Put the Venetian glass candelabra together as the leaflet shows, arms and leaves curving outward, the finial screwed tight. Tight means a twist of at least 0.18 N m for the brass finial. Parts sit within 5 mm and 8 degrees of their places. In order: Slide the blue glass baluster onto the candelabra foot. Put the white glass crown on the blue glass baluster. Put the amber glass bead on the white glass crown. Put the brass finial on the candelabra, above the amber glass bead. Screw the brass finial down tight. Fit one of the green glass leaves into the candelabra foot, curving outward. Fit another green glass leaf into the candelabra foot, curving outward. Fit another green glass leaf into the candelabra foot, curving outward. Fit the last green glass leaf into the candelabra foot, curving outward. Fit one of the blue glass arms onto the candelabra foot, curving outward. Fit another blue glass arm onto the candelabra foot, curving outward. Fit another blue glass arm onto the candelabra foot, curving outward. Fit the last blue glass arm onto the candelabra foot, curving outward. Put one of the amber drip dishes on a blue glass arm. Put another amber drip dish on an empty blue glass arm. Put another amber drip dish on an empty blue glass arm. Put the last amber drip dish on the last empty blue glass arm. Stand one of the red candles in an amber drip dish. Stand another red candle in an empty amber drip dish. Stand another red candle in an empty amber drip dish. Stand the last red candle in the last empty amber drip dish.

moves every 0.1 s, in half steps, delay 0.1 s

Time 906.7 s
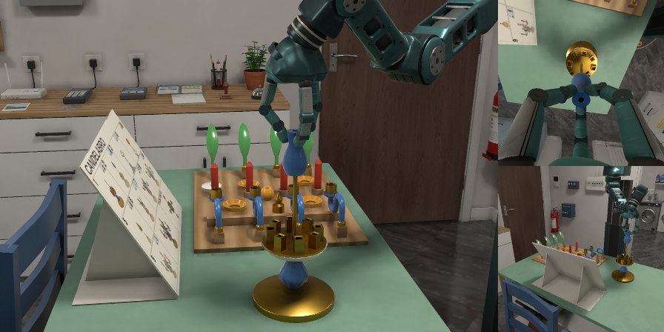C519 R522568478500600499597500475017t500484651i515509651m485509651e579542517

R500554500i471486480m530484479
R500556500i471486480m530484479
R500558502i471486480m530484479
R500556502i470486480m530484479
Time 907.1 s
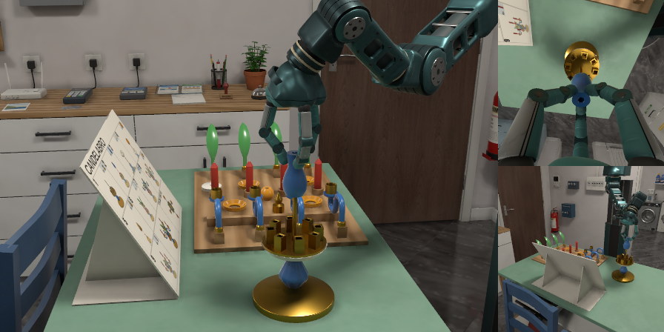C519 R522578478500600499597500475017t500484651i515509651m485509651e581547518

R500556500i470486479m530484478
R500558500i470486479m530484478
R500554500i470486479m530484478
R498548502i470486479m530484478
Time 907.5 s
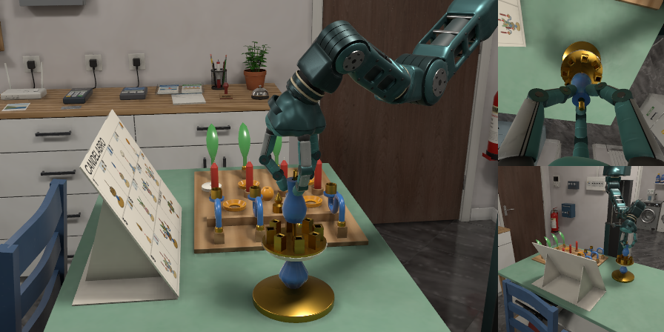C519 R522590478500600499597500475017t500484651i515509651m485509651e583552520

R498534500i470486479m530485478
R500522502i470486479m530484478
R500510500i470486479m530485478
Ri470486479m530485478
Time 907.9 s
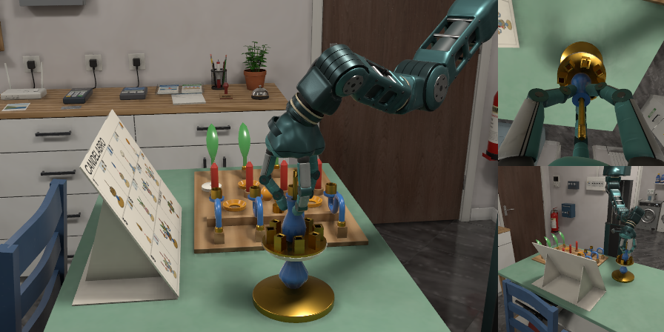C519 R522598478500600499597500475017t500484651i515509651m485509651e584555521

Ri470486479m530485478
Ri470486479m530485478
Rt500516492i477489486m524488485
Rt500506497i491496496m509496496
R498500502500498500500t500499500i501500500m499500500
Rt500499500
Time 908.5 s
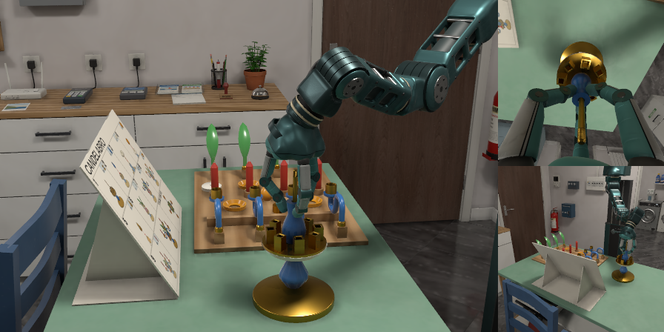C519 R522599478500600499597500475018t500483651i515509651m485509651e584555521

R500500502500500500500t500498500i501501500m499501500
R500500500t500498500i501501500m499501500
Rt500494500i505503500m496502500
Rt500488500i511506500m489506500
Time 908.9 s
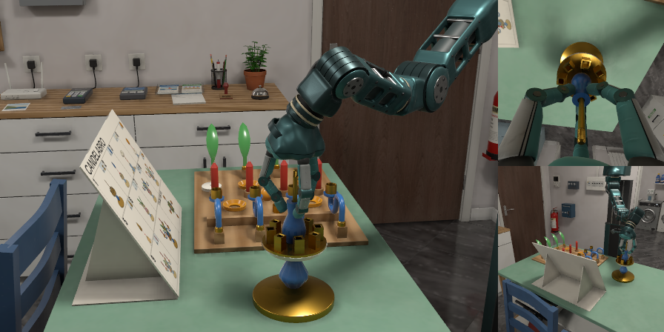C519 R522598478500600499597500476024t500480652i517510652m482510652e584555521

R500496500t500483500i515508500m486508500
R500476500t500481501i517510501m484510501
R497450503500502502500
R480430511500502508500m493504500
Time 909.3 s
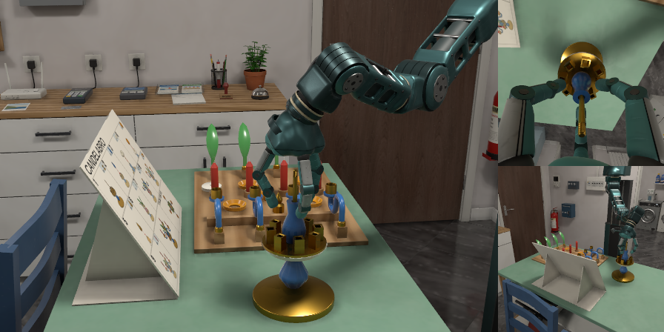C519 R522595478499600499597500476060t500461652i533519652m467519653e583555521

R462424521501504512500
R446428541501508512500
R436440563502512510500
R434462580503516505500
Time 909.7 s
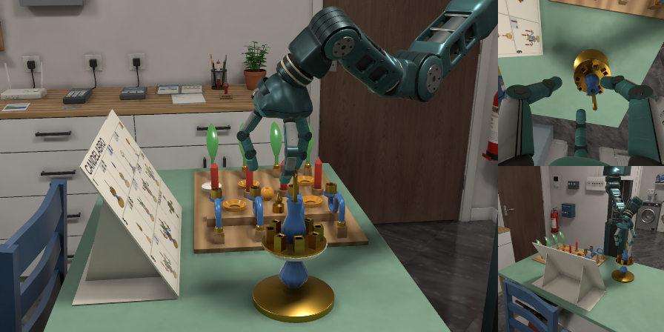C519 R513581484492600499596508471069t500457653i537522653m463521652e580550521

R434482591504518501500
R440498598505518497500
R445506601503518495500
R451514601503518495500
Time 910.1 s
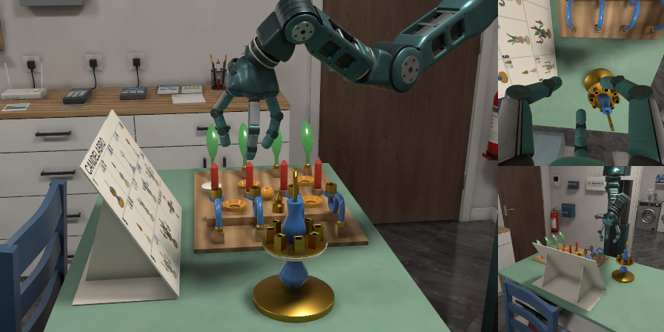C519 R500577503492600503591509460070t500457653i537522653m463522652e572547528

R453518603503518493500
R458520604501518494500
R462522607501518494500
R469524607501518494500
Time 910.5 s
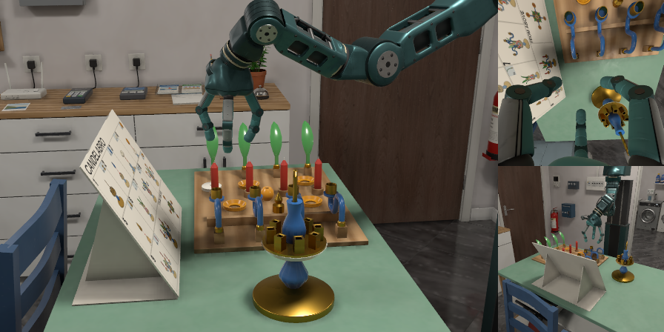C519 R491581525497600504586505449070t500457653i537522653m463522652e565546539

R471522609499518494500
R473520609499518496500
R475520610499518496500
R480518611497516497500
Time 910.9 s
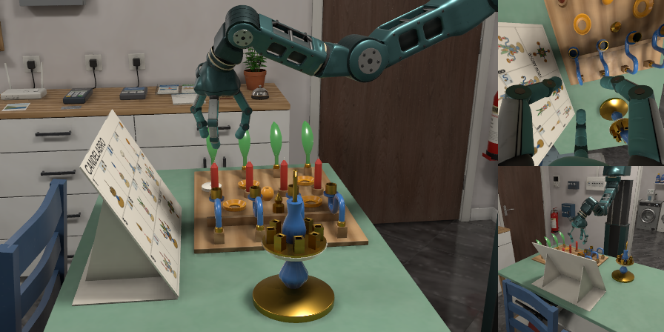C519 R486586547502600504578501438070t500457653i537522653m463522652e560546551

R482516613498516498500
R487514614498516500500
R487510614498516502500
R488504613498514502500
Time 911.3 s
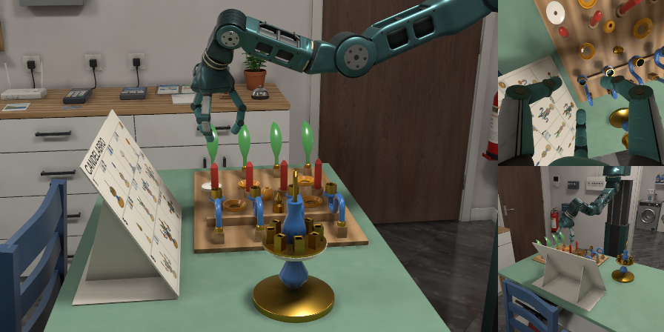C519 R482589570503600502571499429070t500457653i538522653m463522652e557546563

R489500607499512504500
R491498590499510504500
R495496569499508504500
R498496537501504504500
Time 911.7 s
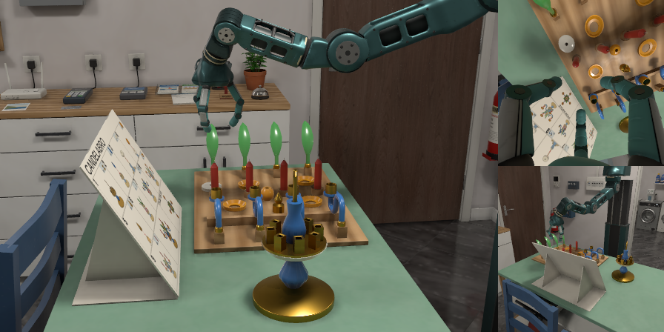C519 R480589591501600500565499424070t500457653i538522653m463522652e556545575

hold
hold
R500500498
B501500501
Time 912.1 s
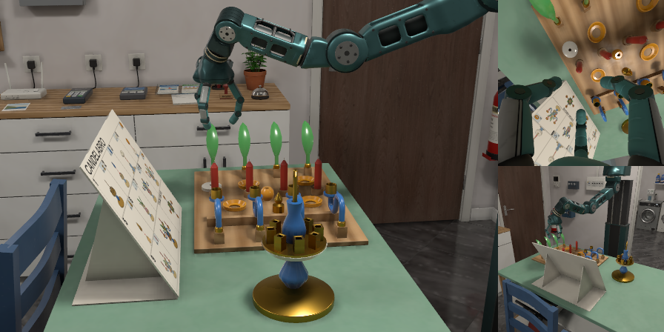C519 R480589594500600501564501423070t500457653i538522653m463522652e556545577

B506500510
B514500525
R497500497 B519501535
R492504494 B517500531
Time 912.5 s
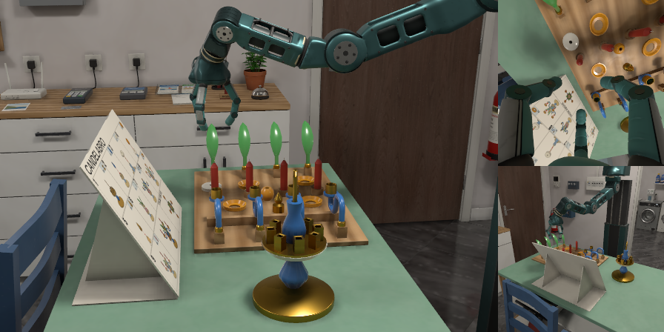C519 R477588586499600500567501426070t500457653i538522653m463522652e554545574

B510500515
hold
R510492508
hold
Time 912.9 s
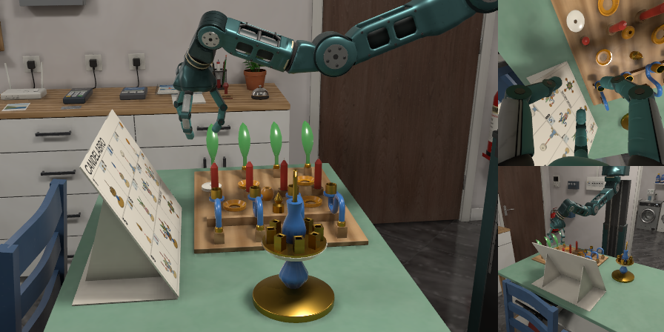C519 R471590577500600501570501429070t500457653i538522653m463522652e549545568

hold
hold
hold
hold
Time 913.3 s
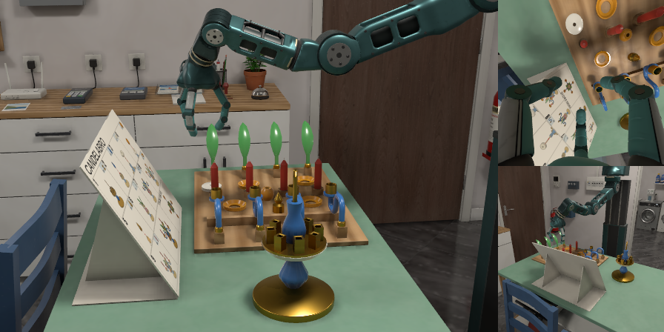C519 R472589578500600501570501429070t500457653i538522653m463522652e549545568

hold
hold
R502502502
R500514498e500514500
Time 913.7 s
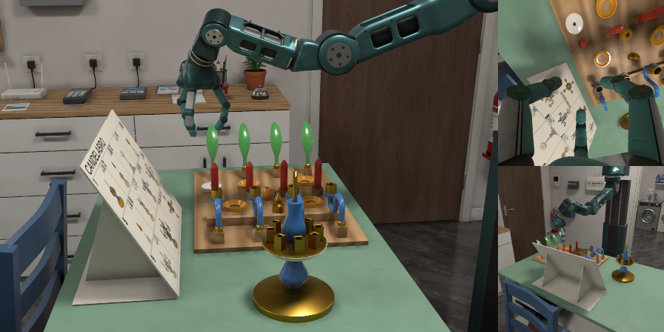C519 R472589578500600501570501429070t500457653i538522653m463522652e549545568

R498530498e500528500
R498542498e500540500
R500550500e500546500
R500554502e502548500
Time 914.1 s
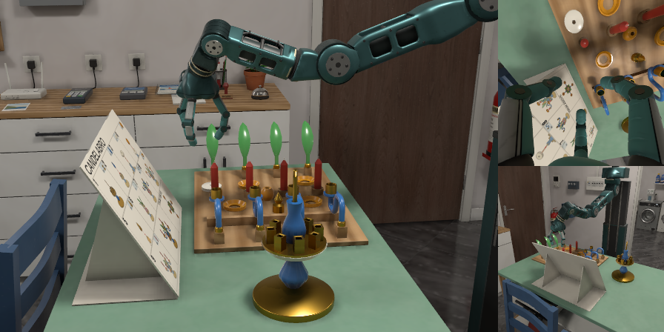C519 R472596577500600501570501429070t500457653i538522653m463522652e549550568

R500550500e500546500
R500546500e500546500
R500544498e500546500
R500546500e500546500
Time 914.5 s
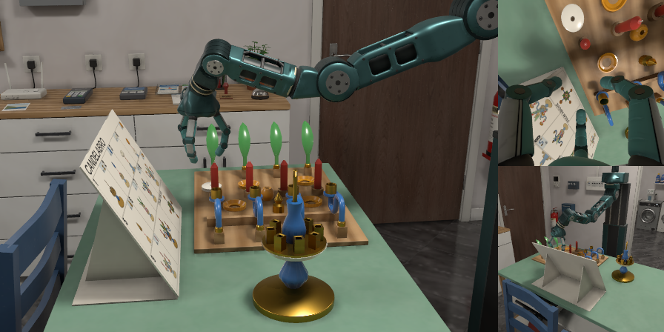C519 R472606577500600501570501429070t500457653i538522653m463522652e549560568

R500544500e500546500
R502546502e500546500
R500540500e500542500
R500542500e500542500
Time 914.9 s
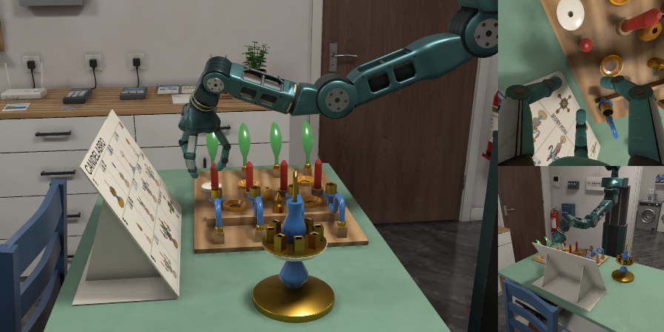C519 R472616577500600501570501429070t500457653i538522653m463522652e549569568

R500538500e500542500
R500532500e498540500
R500516500e498524500
hold
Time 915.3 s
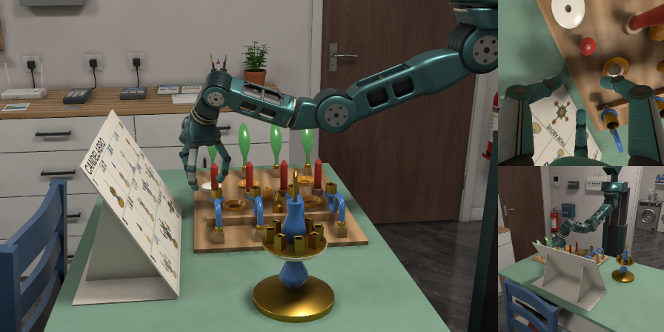C519 R472623577500600501570501429070t500457653i538522653m463522652e549578568

hold
hold
hold
R500480510500502500500
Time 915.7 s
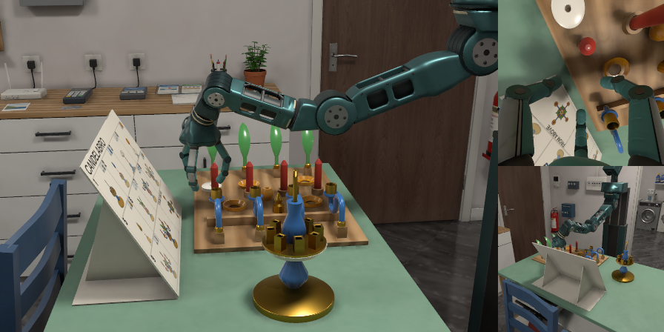C519 R472623577500600501570501429070t500457653i538522653m463522652e549579568

R502458526500504500500
R505440548500506500500
R509440568498508498500
R511450584498512498500
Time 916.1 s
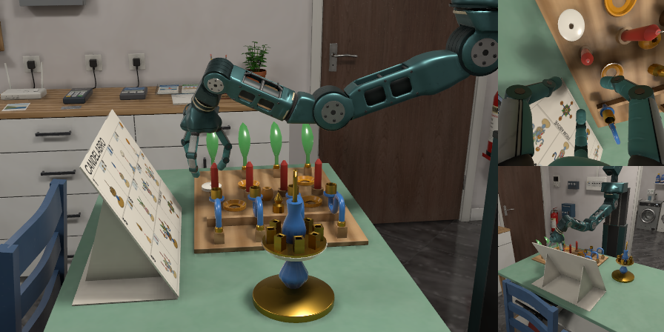C519 R473614584500600501568501427070t500457653i538522653m463522652e548577570

R511472594500514500500
R510508592500514500500
R507538585500512500500
R505560558500508498500
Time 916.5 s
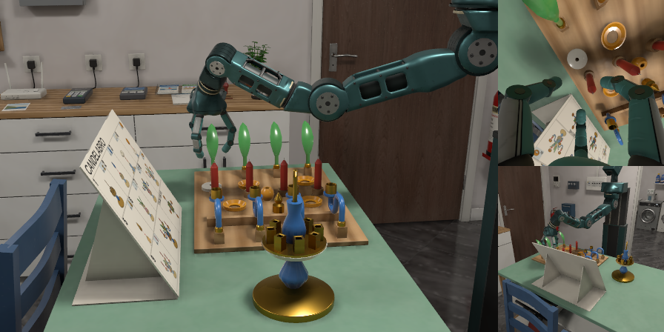C519 R475611603500600499561500421070t500457653i538522653m463522652e548574580

R501564533502506500500
R501552512
R501534504
R500516500
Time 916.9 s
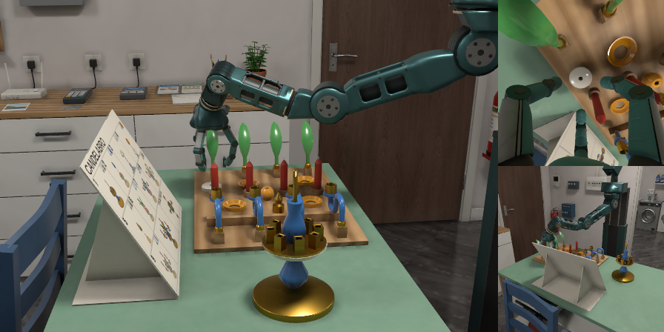C519 R475622609500600500558500419070t500457653i538522653m463522652e549577584

hold
hold
hold
hold
R500524500
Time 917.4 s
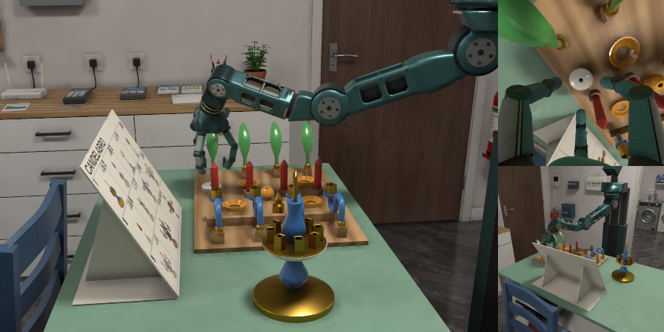C519 R475623609500600500558500419070t500457653i538522653m463522652e550578584

R500548500
R500560500
R498552500
R500544500
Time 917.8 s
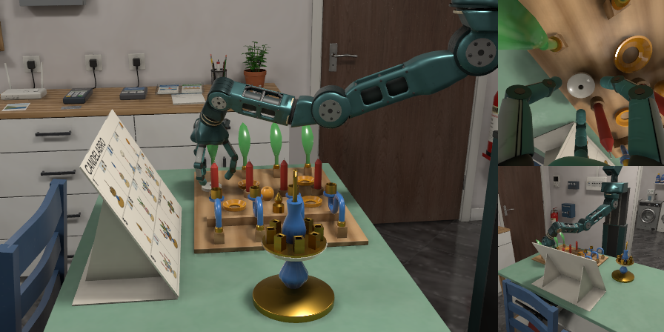C519 R475633609500600500558500419070t500457653i538522653m463522652e550579584

R500534500
R500518500
hold
hold
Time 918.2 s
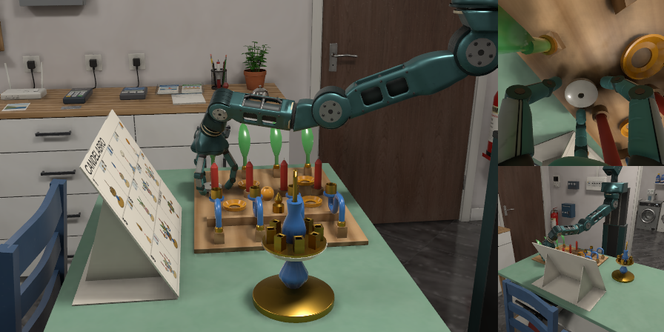C519 R475638609500600500558500419070t500457653i538522653m463522652e550580584

Rt500503500i497498500m502499500
Rt500505500i495497500m504498500
Rt500505500
Rt500505500i495497500m504498500
Rt500505500i495497500m504498500
Rt500505500i495497500m504498500
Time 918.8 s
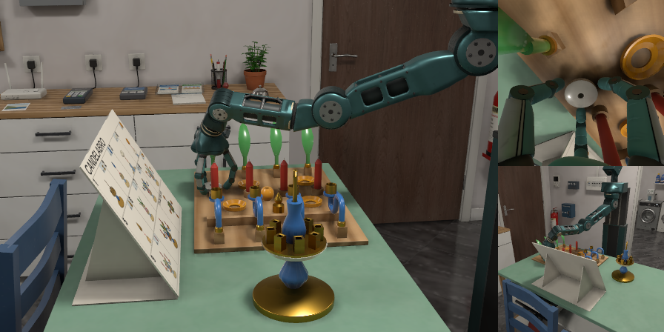C519 R475638609500600500558500419061t500462653i534519653m466520652e551580584

Rt500505500i495497500m504498500
Rt500505500i495497500m504498500
Rt500506500i495497500m504498500
Rt500502499i498499499m501499499
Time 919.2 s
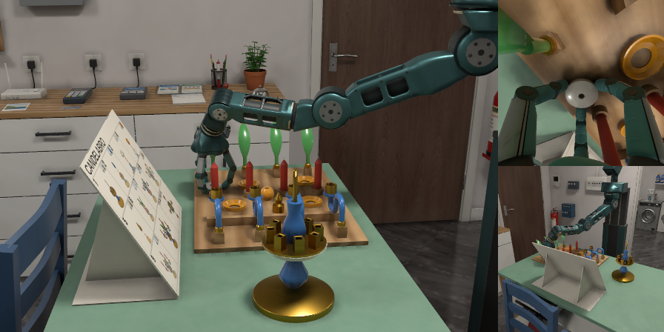C519 R475638609500600500558500419050t500468653i529517653m470517653e551580584

Rt500511496i486492495m513492495
Rt500520491i475485487m525486488
R500498500t500527488i467481482m532481483
R500484500i469482482
R500468500i469482483
